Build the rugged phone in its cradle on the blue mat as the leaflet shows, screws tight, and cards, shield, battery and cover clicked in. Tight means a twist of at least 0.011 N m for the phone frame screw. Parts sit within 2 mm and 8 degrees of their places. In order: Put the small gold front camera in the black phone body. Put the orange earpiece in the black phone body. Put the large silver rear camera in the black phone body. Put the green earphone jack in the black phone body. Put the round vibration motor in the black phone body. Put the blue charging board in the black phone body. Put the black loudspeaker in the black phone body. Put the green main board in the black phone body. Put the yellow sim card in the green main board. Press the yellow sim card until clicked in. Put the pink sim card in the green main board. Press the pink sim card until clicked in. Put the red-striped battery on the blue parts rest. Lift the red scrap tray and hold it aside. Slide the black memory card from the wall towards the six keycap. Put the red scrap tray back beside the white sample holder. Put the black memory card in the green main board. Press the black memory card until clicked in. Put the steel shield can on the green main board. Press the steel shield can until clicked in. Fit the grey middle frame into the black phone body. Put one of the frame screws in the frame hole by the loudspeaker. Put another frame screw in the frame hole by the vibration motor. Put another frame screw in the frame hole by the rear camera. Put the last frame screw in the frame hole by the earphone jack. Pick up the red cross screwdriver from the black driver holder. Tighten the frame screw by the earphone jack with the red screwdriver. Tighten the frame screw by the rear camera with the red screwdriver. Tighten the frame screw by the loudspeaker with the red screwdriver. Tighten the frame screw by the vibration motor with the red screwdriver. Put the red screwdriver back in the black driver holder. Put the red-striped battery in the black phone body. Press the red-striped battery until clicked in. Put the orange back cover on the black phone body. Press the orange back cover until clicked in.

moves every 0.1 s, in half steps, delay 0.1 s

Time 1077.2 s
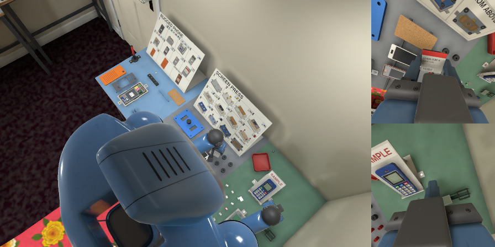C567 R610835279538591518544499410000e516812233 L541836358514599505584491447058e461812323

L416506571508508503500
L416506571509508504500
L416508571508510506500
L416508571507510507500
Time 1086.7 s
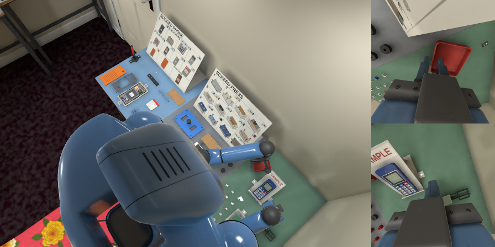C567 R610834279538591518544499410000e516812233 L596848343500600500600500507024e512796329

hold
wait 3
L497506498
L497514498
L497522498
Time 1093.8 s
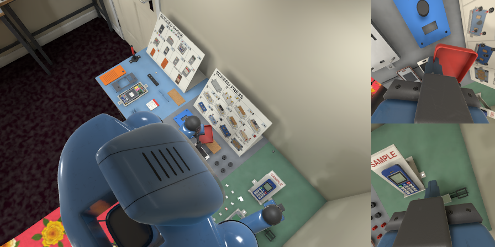C567 R611829280539590518544499410000e518812234 L517838378513599511599487506002e453812316

R517462569503492495500
R523478592504488493500
R525490603506488492500
R524496605506488492500
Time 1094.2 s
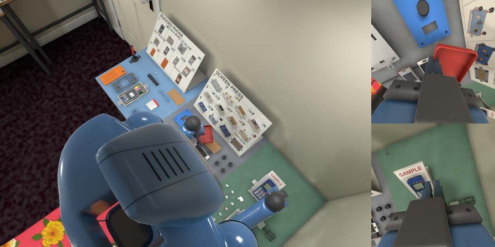C567 R615822297541588523550499413010e529812240 L517838378513599512599487506002e453812316

R524500605506486492500
R524500605506486492500
R525500606507486490500
R525500606508486491500
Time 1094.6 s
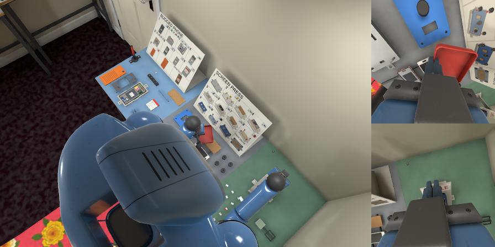C567 R621821321544585530558499419006e539811250 L517838378513599512599487506002e453812316

R525500603507488493500
R525502603506490494500
R523508602
R522520597
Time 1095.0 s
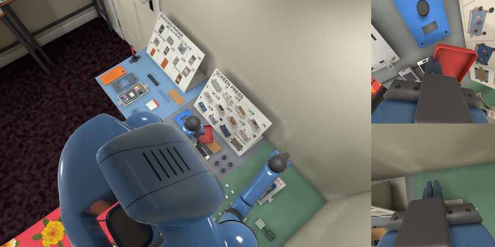C567 R626821345545581538565500424006e547807262 L517838378513599512599487506002e453812316

R519548580
R513574559
R505590532
R502592508
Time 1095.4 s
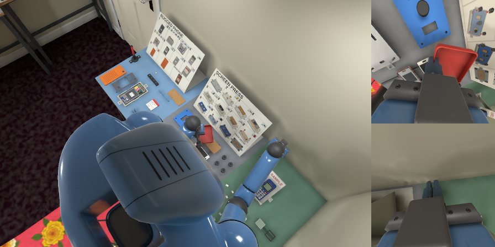C567 R630833362545581538565500424006e552801273 L517838378513599511599487506002e453812316

R498582496
R497566493
R497544493
R496526495
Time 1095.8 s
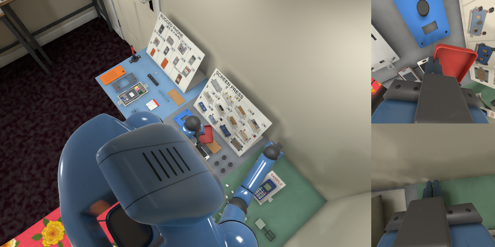C567 R630849363545581538565500424006e551801272 L517838378513599511599487506002e453812316

R497512498
hold
hold
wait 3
R498494499
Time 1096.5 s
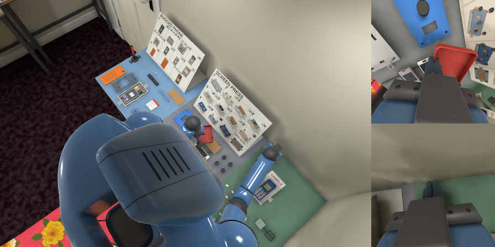C567 R630852362545581538565500424006e551802272 L517838378513599511599487506002e453812316

hold
R497496501
hold
hold
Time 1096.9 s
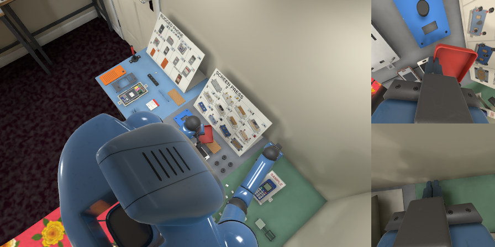C567 R630851363545581538565500424006e551801272 L517838378513599511599487506002e453812316

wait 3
R500500500
R503502502501500498500
R505506503
R505510503501500498500
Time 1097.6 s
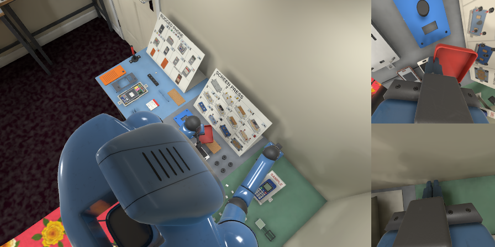C567 R631852363545581538565500424006e552801273 L517838378513599511599487506002e453812316

R505508503
R504500505
hold
hold
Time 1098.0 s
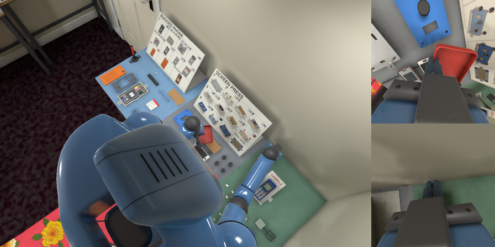C567 R631855363545581537565499424006e553800274 L516837378513598512599486506002e453812316

hold
R502496501
R495500497
R486504488501502498500
R475506481500506500500
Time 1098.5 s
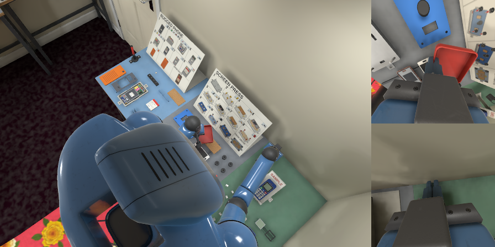C567 R631855363546580538565500424006e552801273 L517838378513599511599487506002e453812316

R469506474499512502500
R466506472498516503500
R466506475498516503500 L497502498
R470506477498516503500
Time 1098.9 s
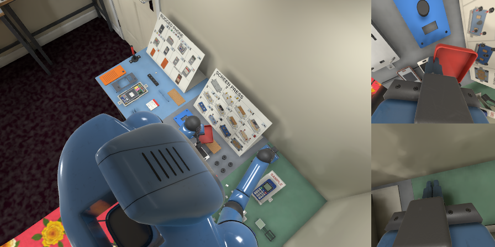C567 R626854358550580534557500418006e547804269 L517838378513599511599487506002e453812316

R470506480497516501500
R472506481497514501500
R471506483499510502500
R471506483
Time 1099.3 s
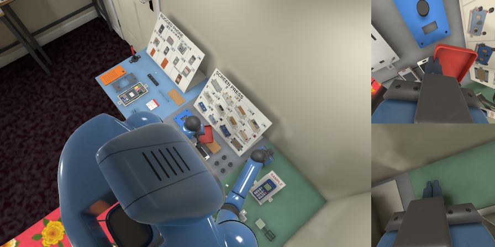C567 R620855355553580528548500412006e543806266 L517838378513599511599487506002e453812316

R475506488
R484506492
hold
hold
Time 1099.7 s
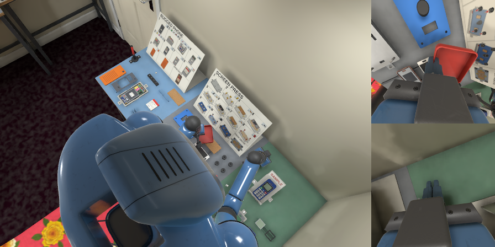C567 R617855353553580528547500412006e541807264 L517838378513599511599487506002e453812316

hold
R498504499
R502500501
hold
R501500503
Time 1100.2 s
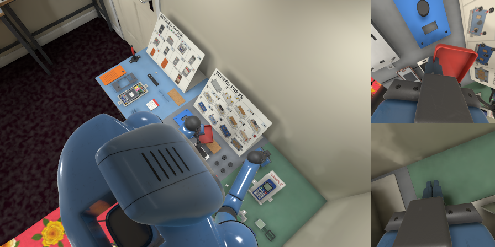C567 R617854353552581527547500412006e541807264 L517838378513599511599487506002e453812316

R497502501
R497506501
R497506498
hold
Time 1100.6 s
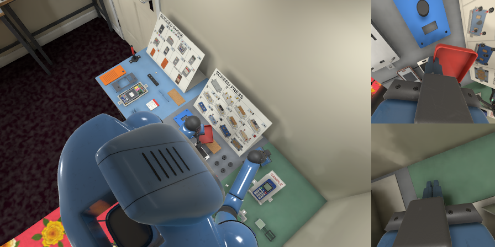C567 R617855353553580527547500412005e541807264 L517838378513599512599487506002e453812316

R489506495
R482506491
R476506486
R471508483
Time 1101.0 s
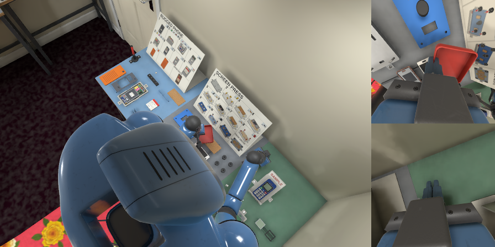C567 R615855352553580528547500411006e540807263 L517838378513599511599487506002e453812316

R468508483
R467508485
R468508483
R468508483
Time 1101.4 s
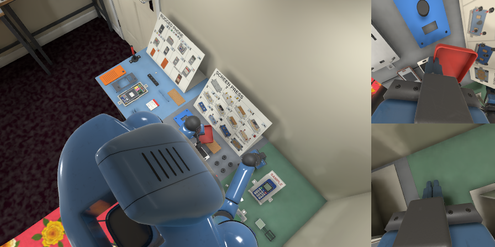C567 R610855349553580528547500412006e537809259 L517838378513599511599487506002e453812316

R466508482
R466508482
R468508483
R470508484
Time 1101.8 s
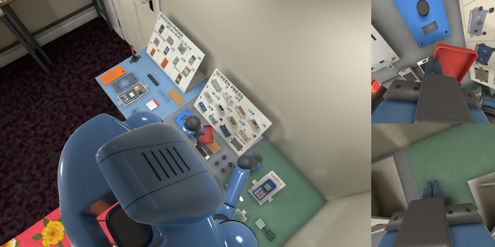C567 R604855346553580528547500411006e534810255 L517838378513599511599487506002e453812316

R477506487
R482508491
hold
hold
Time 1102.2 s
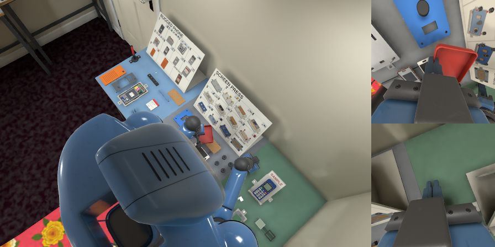C567 R600855344553580528547500411006e532811252 L517838378513599511599487506002e453812316

hold
R498504499
R500500500
hold
R499500502
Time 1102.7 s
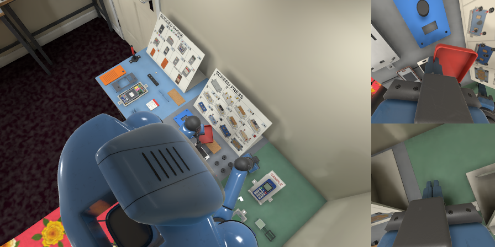C567 R600854344553581527547500412006e532811252 L517838378513599511599487506002e453812316

R497504501
R496506499
R496506499
R494506498
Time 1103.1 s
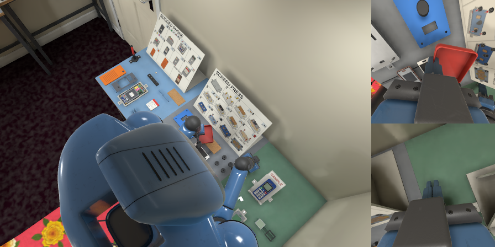C567 R601855345553580527546500411006e532811252 L517838378513599511599487506002e453812316

R489508495
R481508492
R473508487
R466508482
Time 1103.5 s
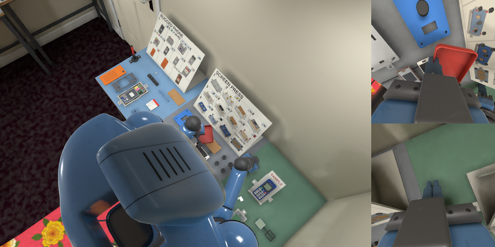C567 R600855345553580528546500411006e532811251 L517838378513599511599487506002e453812316

R466508482
R470508484
R468508483
R468508483
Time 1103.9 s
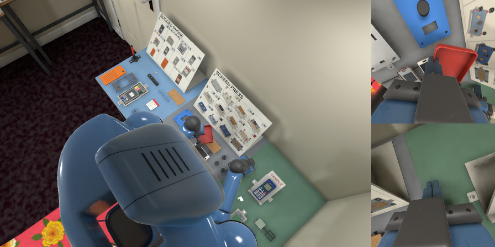C567 R594855341553580528547500412006e529812247 L517838378513599511599487506002e453812316

R466508482
R466508482
R469508482
R468508483
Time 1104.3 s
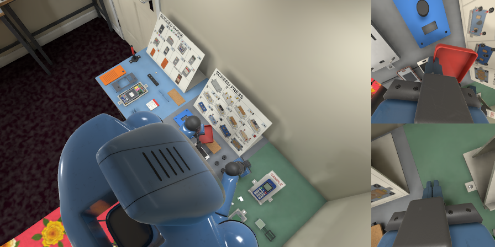C567 R588855339553580528547500411006e527812243 L517838378513599511599487506002e453812316

R473508487
R482508491
hold
R493508496
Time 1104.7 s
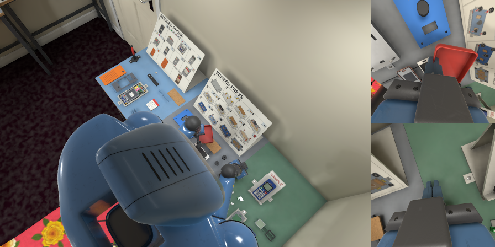C567 R584855336553580528547500411006e526812239 L517838378513599511599487506002e453812316

hold
hold
hold
R491508496
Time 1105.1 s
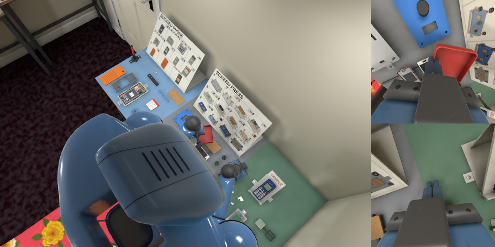C567 R584855336553580528547500412006e526812239 L517838378513599511599487506002e453812316

R486506493
R477506487
R472506484
R470508484
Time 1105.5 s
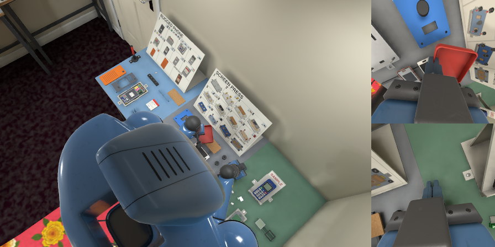C567 R582854335553580528547500411006e526812238 L517838378513599511599487506002e453812316

R468506483
R466508482
R467508485
R467506485
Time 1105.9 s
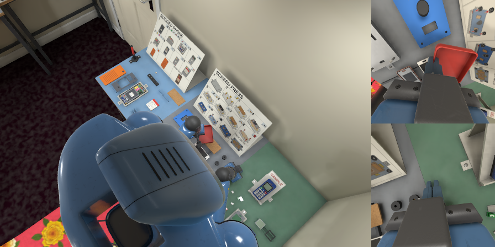C567 R576855332553580528547500412006e525812234 L517838378513599511599487506002e453812316

R468508483
R468508483499498502500
R470508484499496502500
R473508487499494502500
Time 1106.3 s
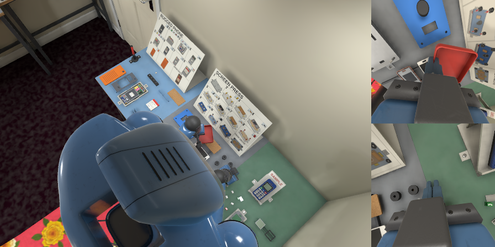C567 R570855329553580528547500412006e524812230 L517838378513599511599487506002e453812316

R481506489499494502500
R487506494
hold
hold
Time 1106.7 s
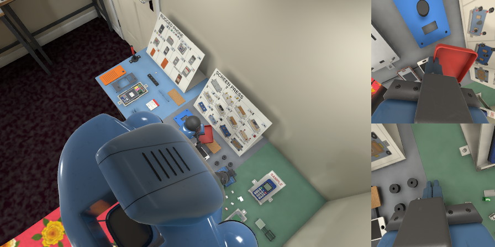C567 R567855327552580530550500413006e524812227 L517838378513599511599487506002e453812316

hold
R491506496499496502500
R486508493499494502500
R479506488500490500500
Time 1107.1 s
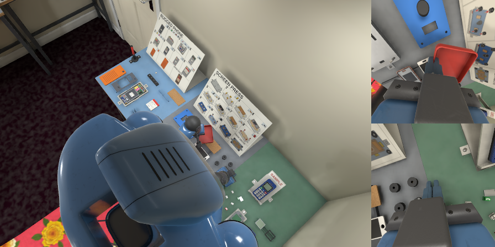C567 R567855327551581530551500414006e524812226 L517838378513599511599487506002e453812316

R471506486498486499500
R470508484497484501500
R469508482499486502500
R468508479
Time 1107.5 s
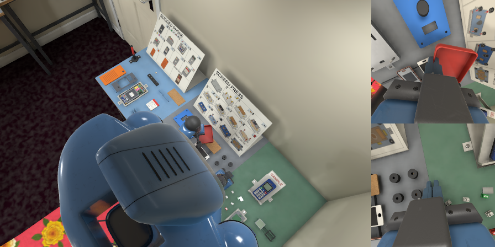C567 R562855325548580535559500419006e524811221 L517838378513599511599487506002e453812316

R470508480
R475508483
R483508489
R489508495
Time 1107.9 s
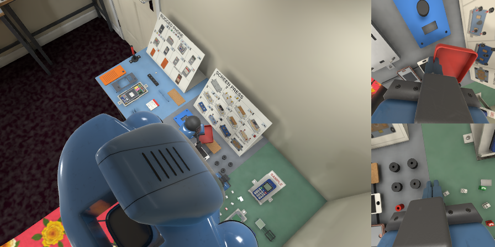C567 R558855321547580537561500421006e526810216 L517838378513599511599487506002e453812316

hold
hold
hold
R497506498
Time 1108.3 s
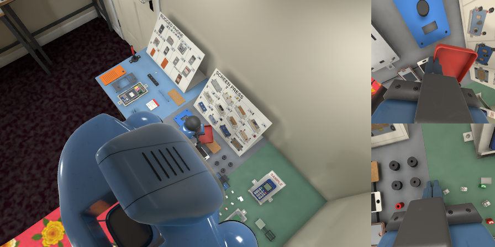C567 R557855321547580537561500421006e526810216 L517838378513599511599487506002e453812316

R500504500
R501498503
R501492503
hold
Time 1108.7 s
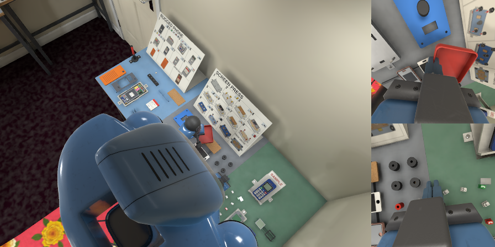C567 R557854321546581536561500421006e525810216 L517838378513599511599487506002e453812316

hold
hold
hold
hold
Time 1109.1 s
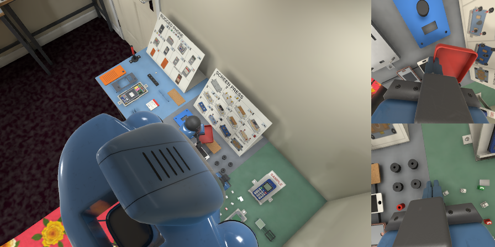C567 R558853321546581536561500421006e525810217 L517838378513599511599487506002e453812316

R491504499
hold
hold
R494486498 L501502491
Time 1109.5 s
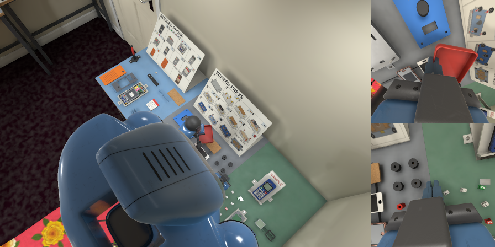C567 R557853322546581536561500421006e526810217 L517838378513599511599487506002e453812316

R495466497 L507502486
R504448491499500502500 L517504475499500502500
R516440479498502503500 L526504462496500502500
R537448462495506504500 L536502450496500502500
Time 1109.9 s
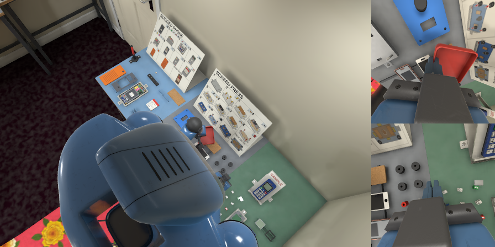C567 R558846321546581536561500421006e525810217 L519838375512599511599487506002e452812317

R558460445495508504500 L544502441
R571478434496510507500 L549504434498500499500
R574494429496510507500 L552504429
R577498429495510504500 L552502429497500498500
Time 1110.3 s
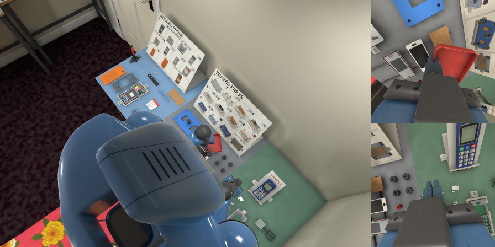C567 R571837310544584531557500418006e519809215 L529838363511599509599489507002e453812320

R577500429494510506500 L554502430495500497500
R578502430496510507500 L554504430495500497500
R580502431496510507500 L554504430494500498500
R576502433496510507500 L554504430
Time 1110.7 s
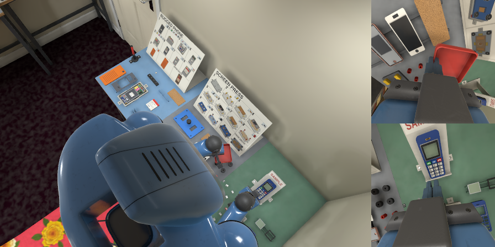C567 R589836295541588525551500414006e510809220 L542838348512599507599487507002e459812323

R569502436496510507500 L557504432494500501500
R557502447497508505500 L562506440492502504500
R545500458498506503500 L566506448493502507500
R531502472 L573510462495500511500
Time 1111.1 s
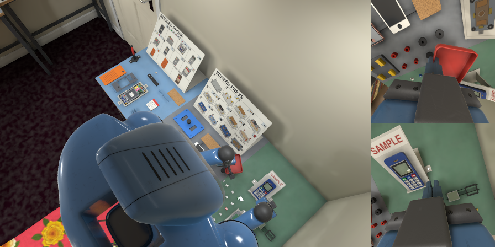C567 R605835282538590520546501411006e512811230 L555839334510599503599490507002e471812324

R517502482 L579512478497500515500
R507502490 L579514500498500511500
L577514518499500504500
L573516532
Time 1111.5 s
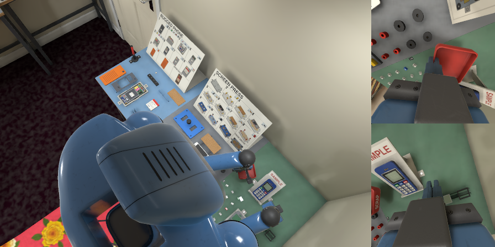C567 R610835278538591519545500410006e515812233 L573842330500600500600500507002e491807324

L570518539
L566522542
L557526538
L542530528
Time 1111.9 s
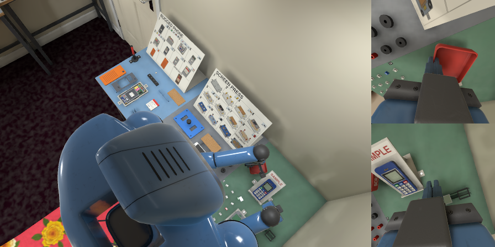C567 R610835278538591519545500410006e515812233 L589846338499600500600501508002e506800327

L525532517
L509526508
L496518502
L496512499
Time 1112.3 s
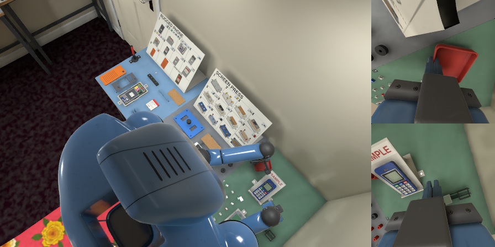C567 R610835278538591519545500410006e515812233 L596852343499600500600501508002e512796329

L497510498
L497508498
L497506498
L497504498
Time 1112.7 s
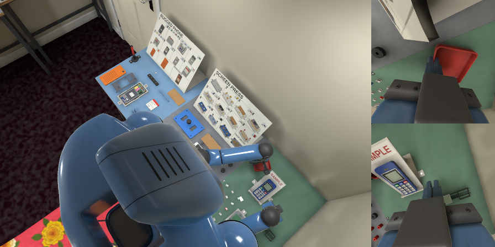C567 R610835278538591519545500410006e515812233 L596855343500600500600500508002e512796329

hold
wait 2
R499504497
R501504496
R501504496
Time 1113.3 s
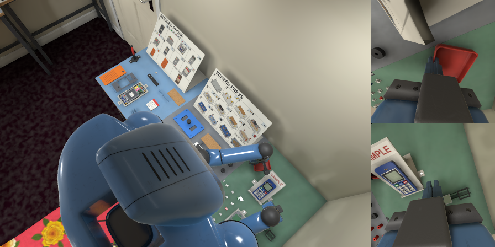C567 R610835278538591519545500410006e515812233 L596855343500600500600500508002e512796329

R499504497
hold
hold
L497500498
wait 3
